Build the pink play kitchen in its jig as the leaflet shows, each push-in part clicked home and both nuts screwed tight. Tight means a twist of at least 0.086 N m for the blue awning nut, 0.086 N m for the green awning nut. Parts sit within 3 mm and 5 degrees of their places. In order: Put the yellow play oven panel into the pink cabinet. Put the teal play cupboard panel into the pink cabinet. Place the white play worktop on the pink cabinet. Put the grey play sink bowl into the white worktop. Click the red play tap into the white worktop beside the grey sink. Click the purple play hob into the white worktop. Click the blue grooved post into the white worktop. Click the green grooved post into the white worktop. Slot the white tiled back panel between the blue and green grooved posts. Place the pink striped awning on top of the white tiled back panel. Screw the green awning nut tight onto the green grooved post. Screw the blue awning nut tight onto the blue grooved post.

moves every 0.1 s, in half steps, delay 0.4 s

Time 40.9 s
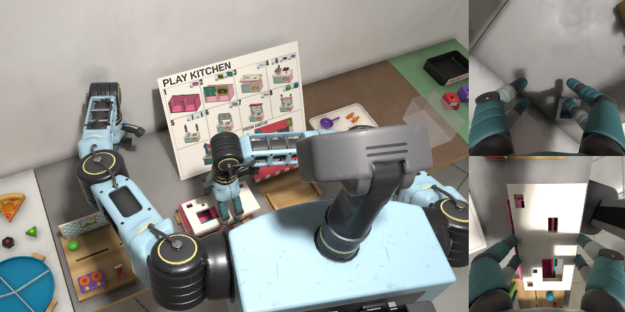C553 R511759398500600500545499410084t519451631i519550631m481550631r481451632e587702402 L438770446500600500473500404058t519537631i519463631m481463631r481537631e453697372

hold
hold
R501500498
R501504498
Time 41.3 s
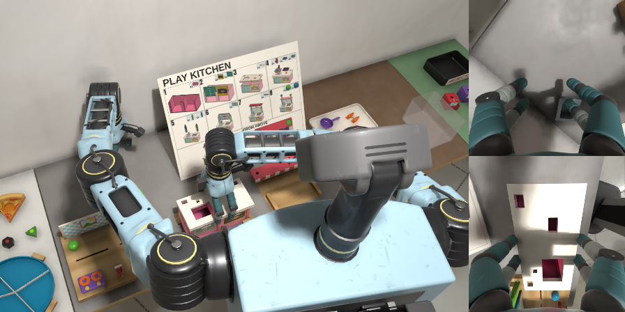C553 R508760401500600499545499410084t519451631i519550631m481550631r481451632e585702401 L438770446500600500473500404058t519537631i519463631m481463631r481537631e453697372

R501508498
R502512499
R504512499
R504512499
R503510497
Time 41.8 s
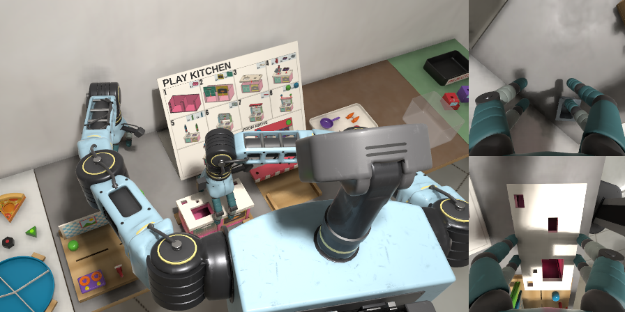C553 R508761401499600499545499410084t519451631i519550631m481550631r481451632e585702401 L438770446500600500473500404058t519537631i519463631m481463631r481537631e453697372

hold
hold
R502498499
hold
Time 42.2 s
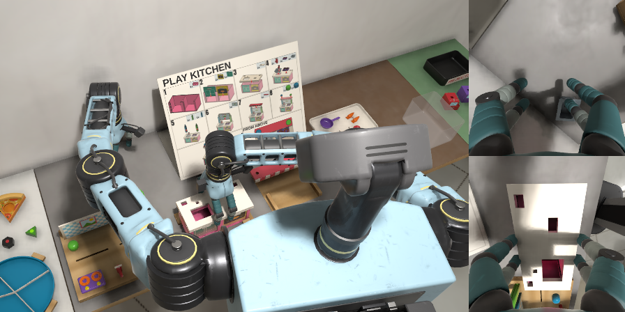C553 R508762402499600499545500410084t519451631i519550631m481550631r481451632e585703400 L438770445500600500473500404058t519537631i519463631m481463631r481537631e453697372

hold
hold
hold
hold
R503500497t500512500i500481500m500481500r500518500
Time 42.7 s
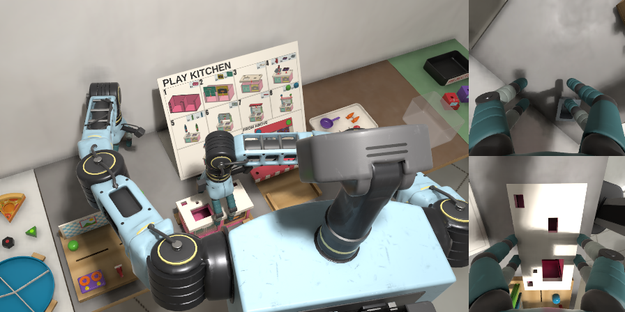C553 R508762402499600499545500410084t519451631i519550631m481550631r481451632e585703400 L438770445500600500473500404058t519537631i519463631m481463631r481537631e453697372

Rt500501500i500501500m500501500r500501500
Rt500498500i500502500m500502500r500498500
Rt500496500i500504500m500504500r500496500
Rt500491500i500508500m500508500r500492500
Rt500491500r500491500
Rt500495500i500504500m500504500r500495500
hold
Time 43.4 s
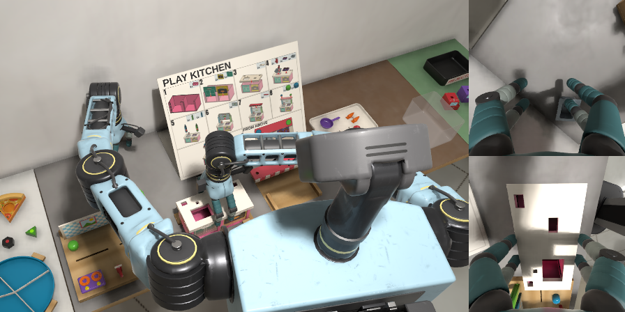C553 R508762402499600499545500410087t519449631i519553631m481553631r481449631e585703400 L438770446500600500473500404058t519537631i519463631m481463631r481537631e453697372

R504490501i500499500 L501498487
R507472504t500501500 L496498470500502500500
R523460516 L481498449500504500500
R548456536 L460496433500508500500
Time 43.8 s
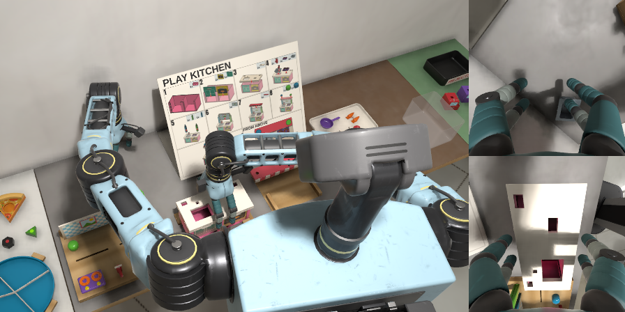C553 R508762401499600499545499410104t519440631i519560631m481560631r481441631e585703400 L438770446500600500473500404058t519537631i519463631m481463631r481537631e453697372

R574464560t500512500i500488500m500488500r500511500 L440496442500508500500
R596476581t500513500 L428496473500508500500
R608488592t500512500i500488500m500488500r500511500 L432498501500506500500
R615500596499500498500t500512500i500488500m500489500r500511500 L450498514500504500500
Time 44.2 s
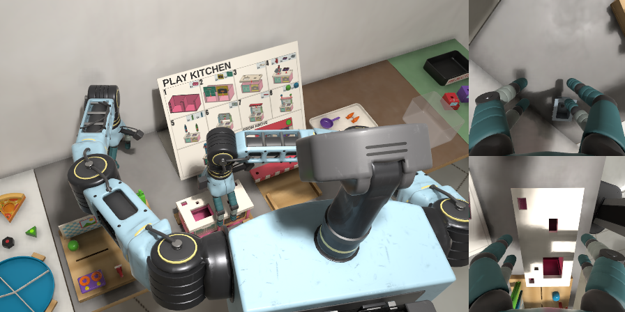C553 R509759402499600499545500410102t519441631i519559631m481560631r481441631e586702401 L437770442500600500472500404058t519537631i519463631m481463631r481537631e448697368

R615508596501500498500t500512500i500488500m500488500r500511500 L470498511500504500500
R615514594t500506500i500488500m500488500r500511500
R614520592t500505500i500495500m500495500r500509500
R614528592t500503500i500496500m500495500r500504500
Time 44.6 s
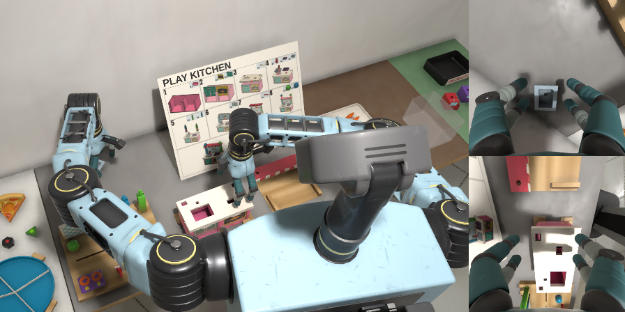C553 R522754414499600499545500410079t519453631i519548631m481549631r481450631e599699406 L426770436500600500468500405058t519537631i519463631m481463631r481537631e443697364

R604532587t500501500m500498500
R590532574t500506500i500489499m500489499r500509499
R568528555t500501500i500499500m500499500r500501500
R548520536m500500499r500501500
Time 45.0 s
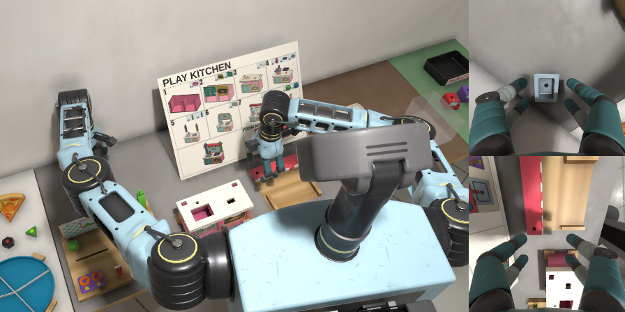C553 R541757430500600499545500411057t519463631i519536631m481537631r481462632e614698407 L422770438501600500466500406058t519537631i519463631m481463631r481537631e447697367

R526512519m500503500r500498500
hold
hold
R504500499
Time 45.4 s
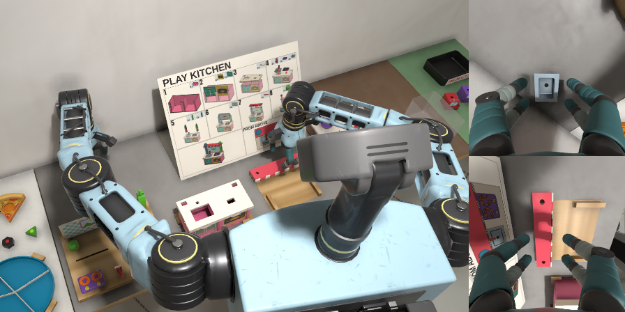C553 R556762444500600499545499411047t519468631i519530631m481531631r481468631e622699405 L422770438500600500466500406058t519537631i519463631m481463631r481537631e447697368

hold
hold
L503510497
L503522497
L503530497
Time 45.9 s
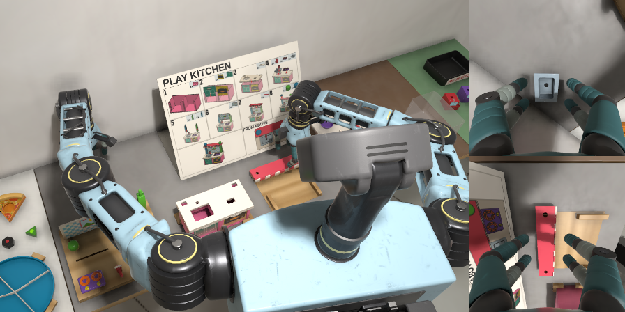C553 R559764446500600500545500410052t519466631i519534631m481534631r481466631e623699405 L421770438500600500466500406058t519537631i519463631m481463631r481537631e447697367

L503530497
L503522497
L505514496
R501498498
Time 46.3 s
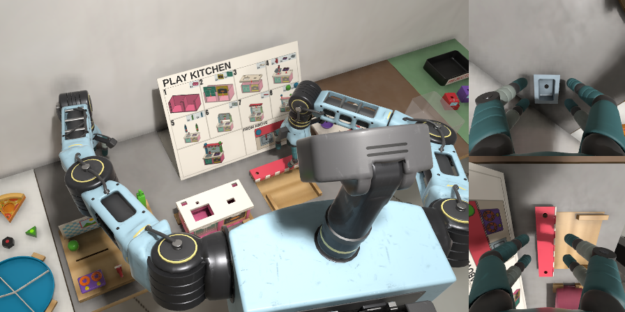C553 R559764446500600500545500410052t519466631i519534631m481534631r481466631e624699405 L421772438500600500466500406058t519537631i519463631m481463631r481537631e448697368

L503502495
hold
Lt500495500i500505500m500505500r500495500
hold
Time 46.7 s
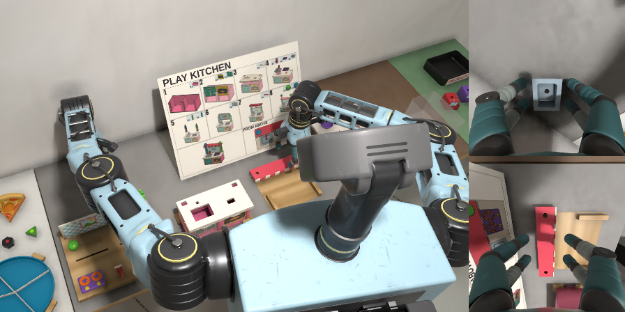C553 R559764446500600500545500410052t519466631i519534631m481534631r481466631e624699405 L422776438500600500466500406058t519537631i519463631m481463631r481537631e452699371

Lt500495500i500505500m500505500r500495500
Lt500495500i500505500m500505500r500495500
Lt500495500i500505500m500505500r500495500
Lt500495500i500505500m500505500r500495500
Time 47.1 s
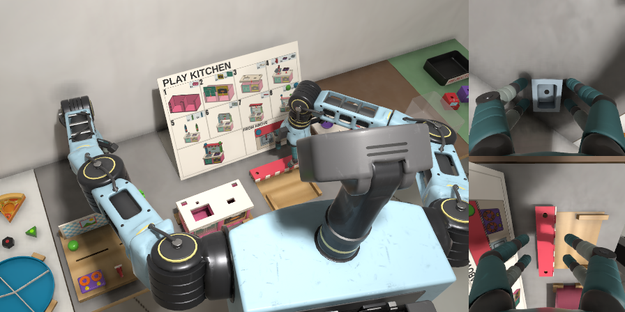C553 R559764446500600500545500410052t519466631i519534631m481534631r481466631e624699405 L421777438500600500466500406054t519535631i519465631m481465631r481535631e453699371

Lt500498500i500505500m500505500r500495500
Lt500498499i500504499m500503499r500496499
Lt500494498i500509498m500509498r500491498
Lt500490497i500515496m500514496r500485496
Lt500490498i500516496m500515496r500485496
